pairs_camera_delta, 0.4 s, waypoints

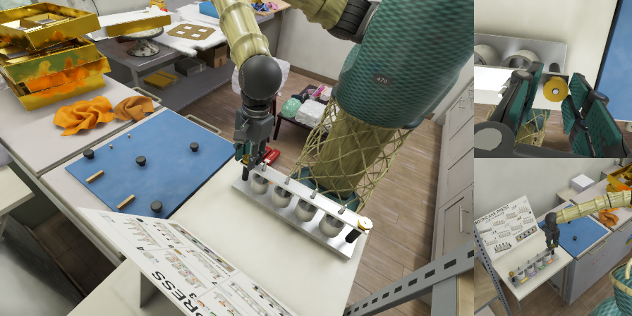R 33 -4 630, -6 69 72, -69 -55 46, 35. Camera 567, 7 -69 -72

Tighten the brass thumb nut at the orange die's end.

position x=+0 y=+0 z=+0 rotation rx=-0.2 ry=+3.0 rz=+3.1 grip=-35
